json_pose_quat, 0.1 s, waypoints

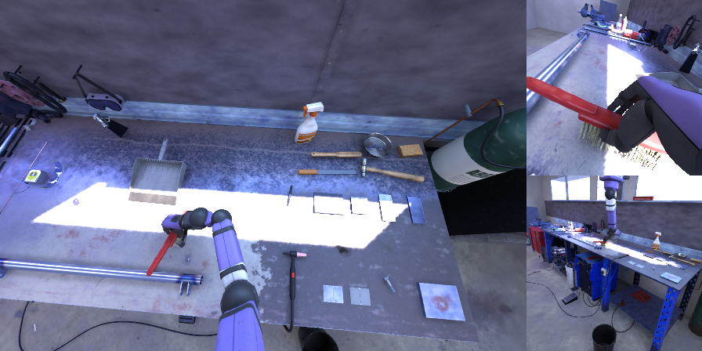R 276 396 939, -37 24 -89, 33 94 12, 30, tips 15 20 122, 22 65 123, 4 65 122, -12 64 119, -28 93 103. Base. Head 5 69. Camera 256 4 1755, 36 3 -93, 8 -100 0
{"arm": {"position": [0.276, 0.396, 0.939], "rotation": [0.209, -0.150, -0.962, -0.095], "gripper": 0.030, "thumb": [0.015, 0.020, 0.122], "index": [0.022, 0.065, 0.123], "middle": [0.004, 0.065, 0.122], "ring": [-0.012, 0.064, 0.119], "little": [-0.028, 0.093, 0.103]}, "base": [0.000, 0.000, 0.000], "head": [0.080, 1.200]}

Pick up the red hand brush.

{"arm": {"position": [0.284, 0.451, 0.940], "rotation": [0.209, -0.129, -0.965, -0.090], "gripper": 0.015, "thumb": [0.017, 0.062, 0.103], "index": [0.020, 0.042, 0.115], "middle": [0.004, 0.051, 0.117], "ring": [-0.011, 0.056, 0.117]}}
